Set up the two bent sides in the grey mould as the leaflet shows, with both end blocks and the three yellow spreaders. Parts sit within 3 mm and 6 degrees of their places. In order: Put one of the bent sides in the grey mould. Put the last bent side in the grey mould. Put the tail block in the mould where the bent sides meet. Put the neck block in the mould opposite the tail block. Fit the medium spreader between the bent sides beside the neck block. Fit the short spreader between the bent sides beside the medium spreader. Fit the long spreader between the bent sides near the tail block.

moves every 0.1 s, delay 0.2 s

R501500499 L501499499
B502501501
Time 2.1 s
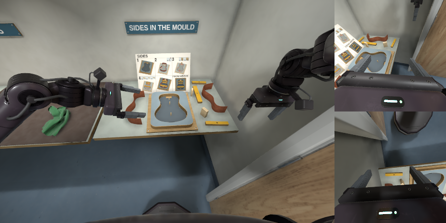C548 R584592322500600500400500499110e542486263 L474582336583547530525517405110e373575260

B508503505
L500500499 B517505510
B525508515
B532511519
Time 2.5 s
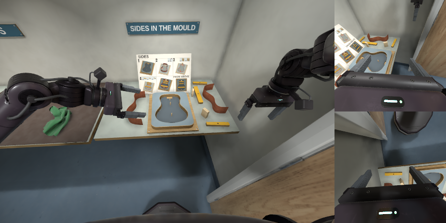C547 R584592322500600500400500499110e541486265 L474581337583547530525517405110e372575262

B538513523
B543515526
B546516528
B547517529
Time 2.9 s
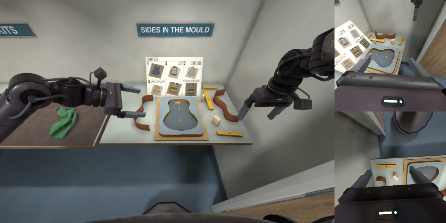C548 R584593322500600500400500499110e542486263 L474582337583547530525517405110e373575260

B548517530
R500499498 B548517530
B546516529
B543515526
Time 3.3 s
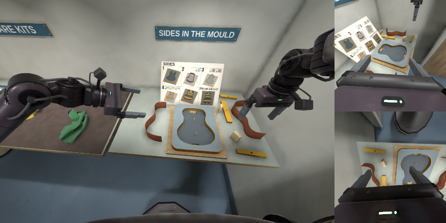C548 R584592322500600500400500499110e542486263 L474582336583547530525517405110e373575260

B538513523
B532511520
B525508516
B518506511
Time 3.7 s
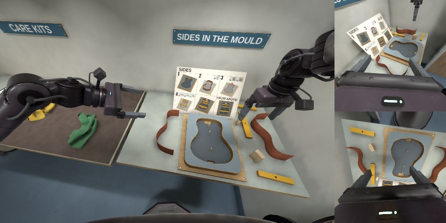C548 R584592321500600500400500499110e542486261 L474582336583547530525517405110e373575258

B510503506
hold
hold
hold
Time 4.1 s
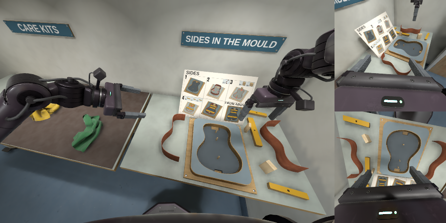C548 R584592321500600500400500499110e542486261 L475582335583547530525517405110e373575259

hold
hold
hold
hold
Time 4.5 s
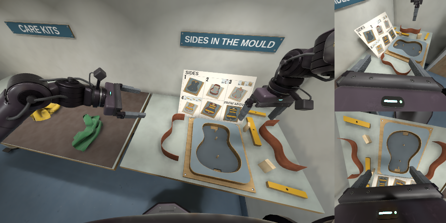C548 R584592322500600500400500499110e542486263 L474582336583547530525517405110e373575260

hold
hold
hold
L508504502499498502500
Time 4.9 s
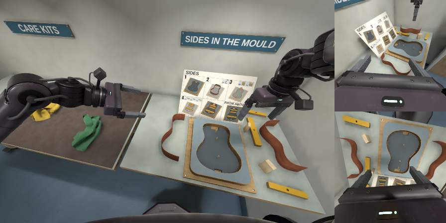C548 R584592322500600500400500499110e542486263 L474582336583547530525517405110e373575260

L516511506497495505460
L521520508495493508460
L522528508494491510460
L521533507493489511500
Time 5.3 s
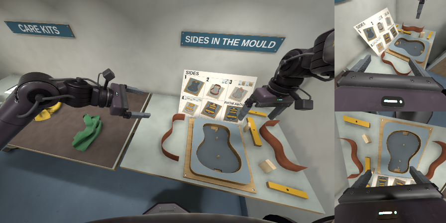C548 R584592322500600500400500499110e542486263 L480587338578553533530515406110e377578267

L519535506493489511460
L517536505492489510460
L515537505491489510460
L515537505491489510463
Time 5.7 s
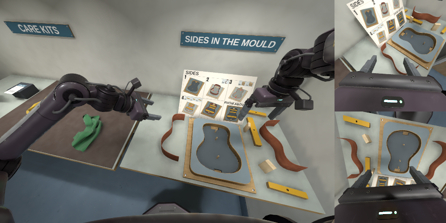C548 R584592322500600500400500499110e541486263 L488602342562569537543510410063e387581279

L514536504491489509500e524495525
L513537503491489508500e522487524
L512536503490489508500e525489524
L511534502490490507500e526491522
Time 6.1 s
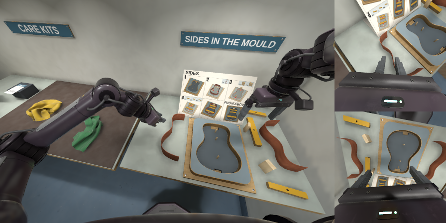C548 R584592322500600500400500499110e541486262 L495619344545582536556505417026e398580290

L509531502492491506500e524494517
L507527501493493505500e521499512
L505523499494494504500e517499509
L502518499e509498505
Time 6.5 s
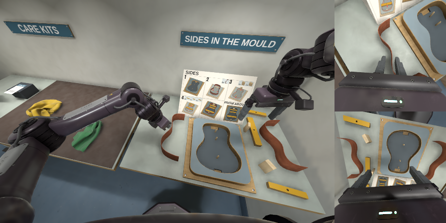C548 R584592322500600500400500499110e541486262 L499633345532590530567501425026e408578297

L500512499e502498502
L499506499
hold
hold
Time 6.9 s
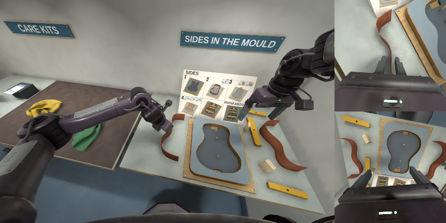C548 R584592321500600500400500499110e541486262 L499639345530591528569500427026e410577298

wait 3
L499499498
L499498498
hold
hold
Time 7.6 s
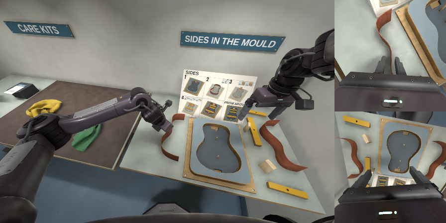C548 R584592322500600500400500499110e541486262 L499639345530591528569500427026e410577298

hold
L501507497
L502515495499499500500
L502518496
L500516498
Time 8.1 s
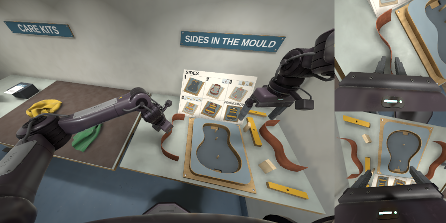C548 R584592322500600500400500499110e541486262 L500641344530591528569500428026e410578298

L499513499
L499508499
L500503499
hold
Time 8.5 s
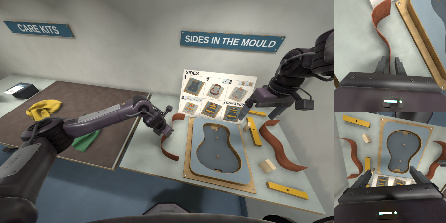C548 R584592322500600500400500499110e541486262 L500648344529591528569500428026e411581297

hold
L499500499500500500474
hold
hold
L500499499
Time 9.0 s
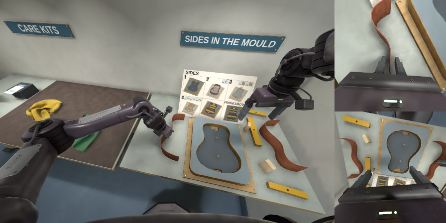C548 R584592322500600500400500499110e541486262 L500649344529591528569500428026e411581297

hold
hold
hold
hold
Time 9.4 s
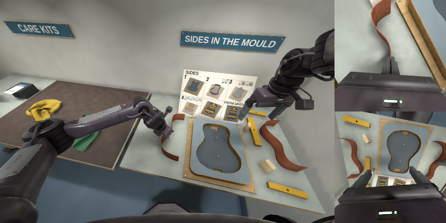C548 R584592322500600500400500499110e541486262 L500649344529591528569500428002e411581297

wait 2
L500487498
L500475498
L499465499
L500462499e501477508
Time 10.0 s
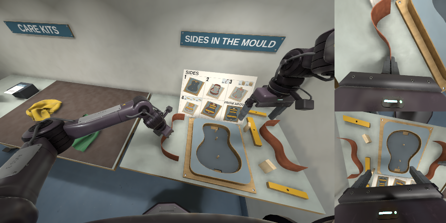C548 R584592321500600500400500499110e541486262 L500645344530591528569500428001e411579298

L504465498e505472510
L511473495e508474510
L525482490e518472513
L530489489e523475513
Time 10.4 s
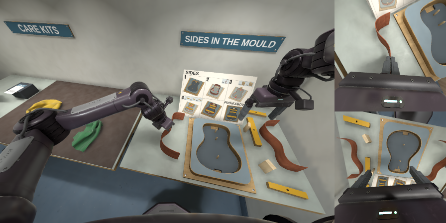C548 R584592322500600500400500499110e541486262 L501630343529591528570500428000e412568301

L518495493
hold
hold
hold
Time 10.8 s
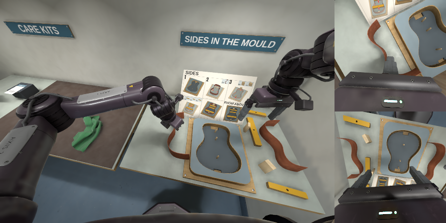C548 R584593321500600500400500499110e541486262 L510627340529592528569500428000e418562305

L496501500500497498500
L493504501499494496526
L491508501498491495500
L490510501498489494500
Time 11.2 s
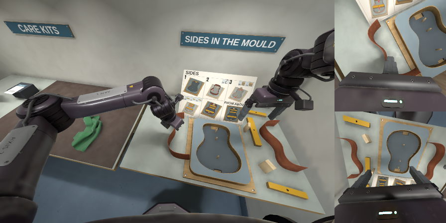C548 R584592321500600500400500499110e541486262 L509627340530591528572498430000e416563304

L492510502499490494500
L495510501500492495500
L497511500500495497500
L499511499
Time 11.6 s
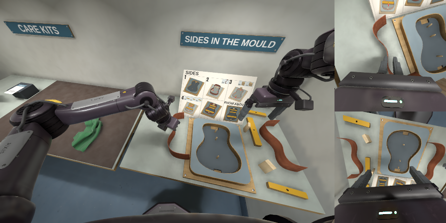C548 R584592322500600500400500499110e541486262 L506632342533589531581490442026e411568301

L500507499
L500502499
hold
hold
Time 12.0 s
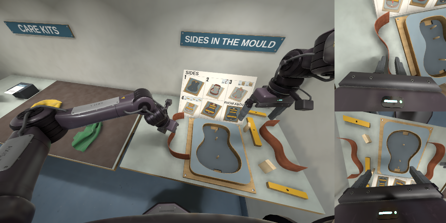C548 R584592322500600500400500499110e541486262 L506636342534589532582488444026e410570300

L500506499
L501513499
L501518499500501500500
L500519499
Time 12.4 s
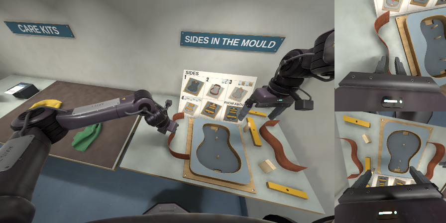C548 R584592322500600500400500499110e541486262 L506639342534589531582488444026e411571300

L499517499
L499513498
L499510499
L500507499
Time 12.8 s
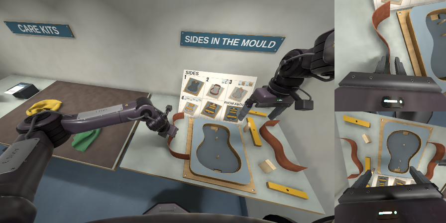C548 R584592322500600500400500499110e541486262 L506646342534589531582488443026e411575299

L500503499
hold
hold
L500499499500500500474
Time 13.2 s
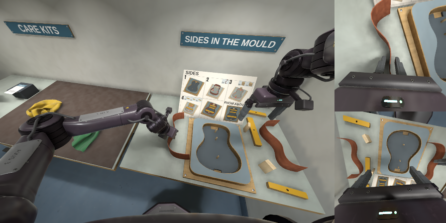C548 R584592322500600500400500499110e541486262 L506649342534589531582488443026e411576299

hold
hold
hold
L499499499
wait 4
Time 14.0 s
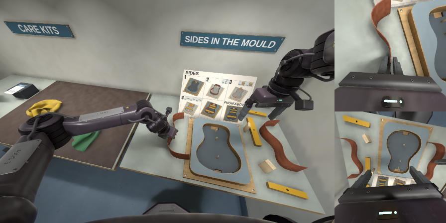C548 R584592322500600500400500499110e541486262 L506648342534589531582488443002e411576299

hold
L500487499
L500473499
L500464499
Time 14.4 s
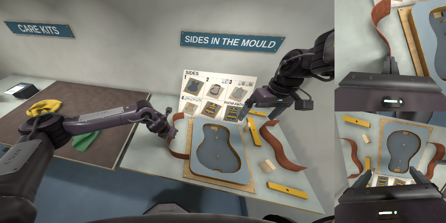C548 R584592321500600500400500499110e541486262 L506647342534589531582488443001e411575299

L501462498
L507467497500501501500
L516475493500503501500
L530484489501505503500
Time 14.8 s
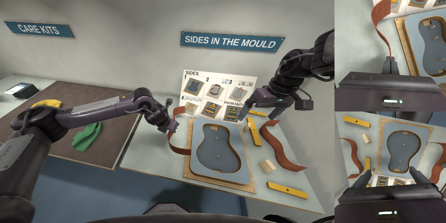C548 R584592322500600500400500499110e541486262 L507631341534589531581489443001e412568301

L543490485501506504500
L549496482501507504500
L548499482502508504500
L544502483502507504500
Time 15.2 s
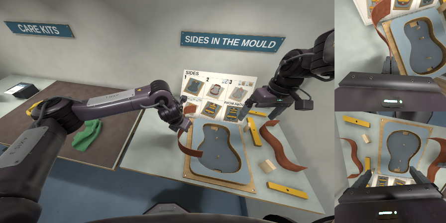C548 R584592322500600500400500499110e541486262 L524627335532590529576493436001e428565306

L538504485501506504500
L530507488501505503500
L521511492501504501500
L510512495501502500500
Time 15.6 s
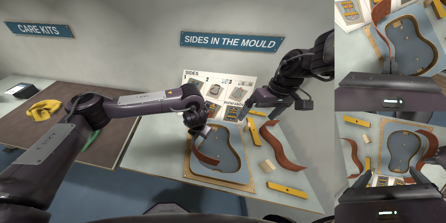C548 R584592322500600500400500499110e541486262 L541629329529591528570499429001e447563307

L502510498
L499506499
hold
hold
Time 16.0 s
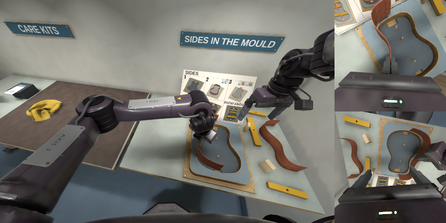C548 R584592322500600500400500499110e541486262 L544634328530591528569500427001e450565307

hold
L500501498
L501503497
L501506498
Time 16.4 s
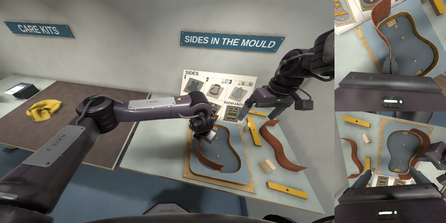C548 R584592322500600500400500499110e541486262 L544634328530591528569500427001e450566307

L500508499
L500509499
L499508498
L499508498
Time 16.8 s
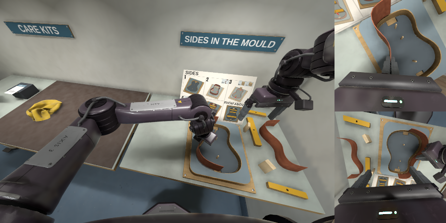C548 R584592322500600500400500499110e541486262 L545638327530591528569500427001e450567306

L499509499500500500500
L499509499
L499509499
L499508499
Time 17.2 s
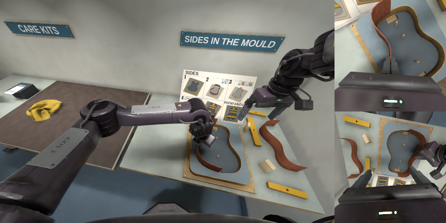C548 R584592322500600500400500499110e541486262 L545642327530591528569500427001e450569306

L499507499
L499505499
L499503498
hold
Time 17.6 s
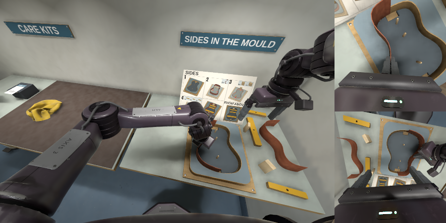C548 R584592322500600500400500499110e541486262 L545645327530591528569500428001e450571305

L499499499
hold
hold
L499499499500500500515
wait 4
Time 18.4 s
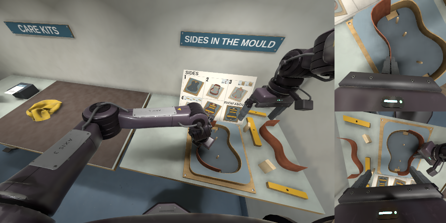C548 R584592322500600500400500499110e541486262 L545646327529591528569500428005e451571305

hold
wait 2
R510501494499497500500 L499488499
R522503488498492500460 L498478499
R533507484496488499460 L495474502
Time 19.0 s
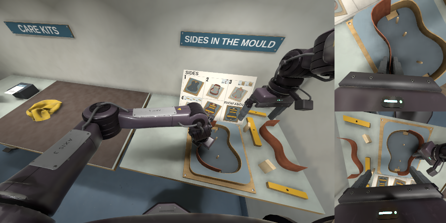C548 R584592321500600500400500499110e541486263 L544645327529591528569500428016e451570306

R539512482495485499460 L489475507500500500540
R539515482494483498500 L476481516501500500540
R537517483494482498460 L464487524501500499540
R534517484494482497460 L458492528500500499540
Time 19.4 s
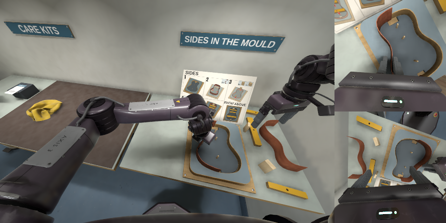C548 R599597314501600493402499479096e546490272 L541635330530591528569500427016e445565307

R533518484495482497460 L458495528501500499538
R533520484495482496460 L461497526
R533521484495483496472 L465497524
R532521485496483496500 L470498520
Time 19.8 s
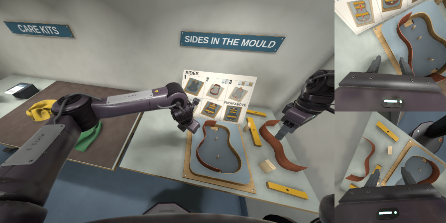C548 R615605307507599486411500453047e550498283 L524632342531590529569500428058e429564307

R531521487496482496500 L475499517501500499500
R530522487496482496500 L481499512
R529523487496482495500 L486499507
R528524488497483494500 L492499503
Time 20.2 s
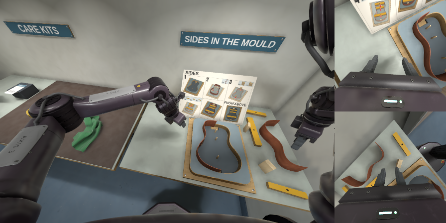C548 R629615301517597482427499432026e554508292 L512631352532590530569500427070e420564305

R527524489497483495500
R526524489497483495500
R523524490498485495500
R517523493499487495500
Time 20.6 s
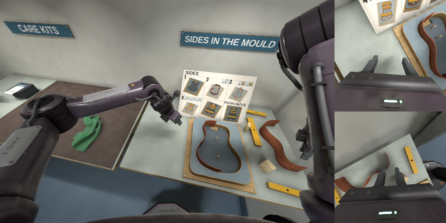C548 R642626296528594482448499415026e559520299 L510631353532590530569500427070e419563305

R511521495499490496500 L499499499
R505517497499494498500
R501513498
R499507499
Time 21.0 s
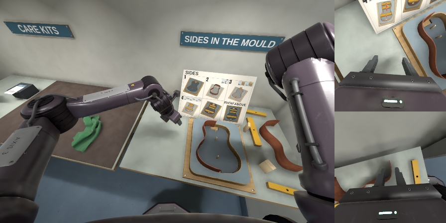C548 R649637293536592485464500407026e562529303 L510631353532590530569500427070e419563305

hold
R499499500
hold
R499500499
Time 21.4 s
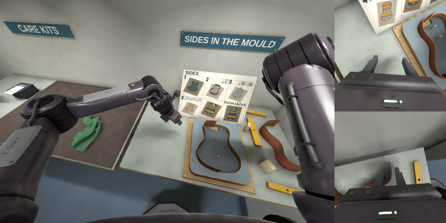C548 R649640293537592486464500407026e562530304 L510631353532590530569500427070e419563305

R499506498
R500513497501500499500
R500516497
R499515498e508508501
R499511499e506506501
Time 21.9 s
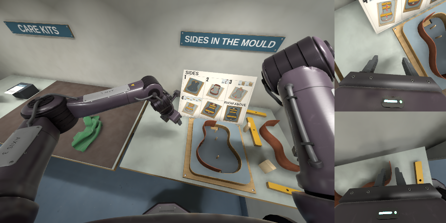C548 R649644293537592486464500407026e564534305 L510631353532590530569500427070e419563305

R499507499
R499503499
hold
hold
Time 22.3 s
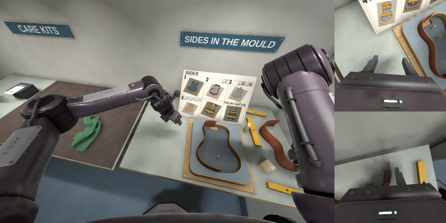C548 R649649293537592486464500407026e565536305 L510631353532590530569500427070e419563305

R499499499500500500473
hold
hold
hold
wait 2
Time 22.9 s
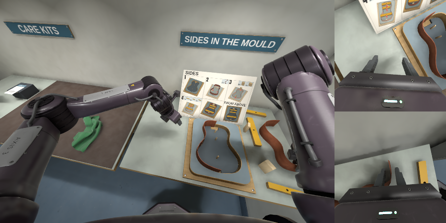C548 R649649293537592486464500407018e566536305 L510632353532590530569500427070e419563305

hold
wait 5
R498498498
hold
hold
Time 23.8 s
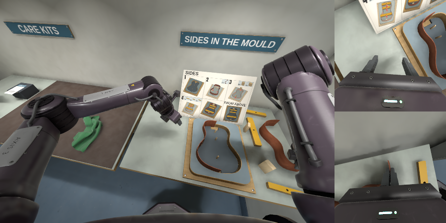C548 R649649293537592486464500407002e565536305 L510631353532590530569500427070e419563305

R499498499
hold
R499496499
R499485499
R499473499
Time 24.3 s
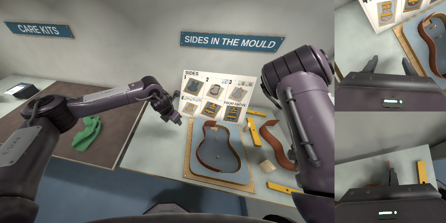C548 R649648292537592486464500407002e565535305 L510631353532590530569500427070e419563305

R499463499
R499459499
R496466501500496500500
R492476503500490500500
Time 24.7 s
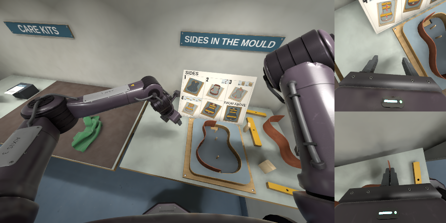C548 R649634292537592486465501407002e561526302 L510631353532590530569500427070e419563305

R487484506500485500500
R482489509500483500500
R479492510500482500500
R479494510500481500500
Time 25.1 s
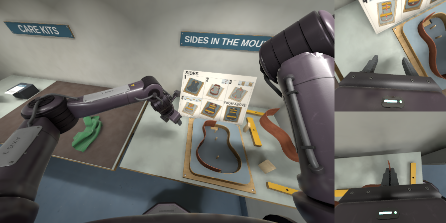C548 R644626296539592494484500401002e552522301 L510632353532590530569500427070e419563305

R480495510500481500500
R480495510501482500500
R480495511501482500500
R480496511500481500500e488496495
